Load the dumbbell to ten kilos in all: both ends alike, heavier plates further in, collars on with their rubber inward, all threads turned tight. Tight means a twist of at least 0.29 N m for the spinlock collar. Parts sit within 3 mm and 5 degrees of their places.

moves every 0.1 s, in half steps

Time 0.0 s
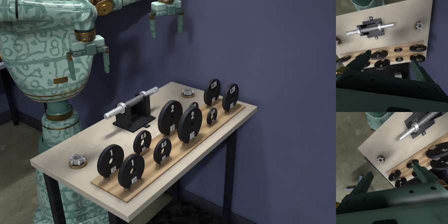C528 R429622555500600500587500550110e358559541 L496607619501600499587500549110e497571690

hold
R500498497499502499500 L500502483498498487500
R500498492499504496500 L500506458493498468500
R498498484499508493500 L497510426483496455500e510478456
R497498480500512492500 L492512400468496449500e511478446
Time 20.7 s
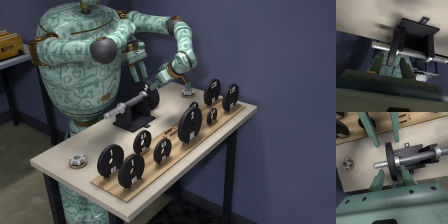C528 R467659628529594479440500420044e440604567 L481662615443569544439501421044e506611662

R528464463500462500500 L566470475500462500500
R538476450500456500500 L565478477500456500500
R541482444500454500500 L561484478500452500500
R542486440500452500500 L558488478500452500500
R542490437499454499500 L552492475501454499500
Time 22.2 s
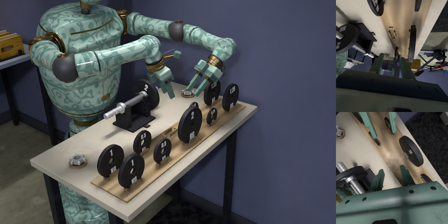C528 R498653575530594519552501415044e414610540 L519658587439570463552500414044e509618666

R549516433499458499500 L528516460500458500500
R546514442499460499500 L527514464500460500500
R543514453499466499500 L524514473499466499500
R534510466499474499500 L518510481499474499500
R522506480499482499500 L511506489500482500500
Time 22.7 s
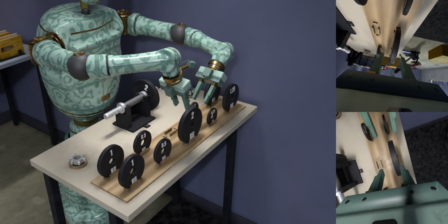C528 R510657561523593528577501436044e425611547 L525662579454570446576500435044e511622670

R513502490
L500500500
L500498500
R499498501
hold
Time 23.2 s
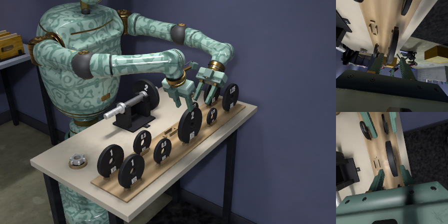C528 R511657559522593528579500438044e427611549 L526662578456570444579500438044e511623670

hold
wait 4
R500498503
hold
hold
hold
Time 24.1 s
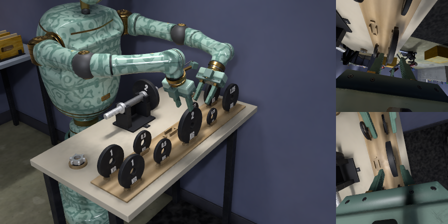C528 R512657559522593528579500438044e427611550 L526662578456570444579500438044e511623670

R503510503500498500500 L493510493499498499500
R507526507 L484522482
R513550515500498500500 L474540466
R514564520 L468552455
R511556517 L470546462
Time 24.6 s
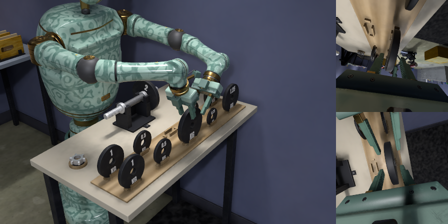C528 R514669563521593529580500440044e430616552 L520672570456570443579500439044e507627665

R507534510 L481528476
R503512508 L490512490
hold
hold
R499500499
hold
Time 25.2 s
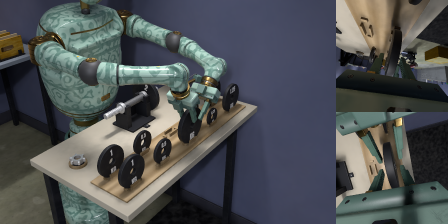C528 R515672564522593529580500440044e431619553 L519674568457570443579500439044e505629661

hold
hold
R499498501500500500460 L500498500500500500460
R499498501500500500460 L500498500500500500460
R499498501500500500464 L497498500500500500460
hold
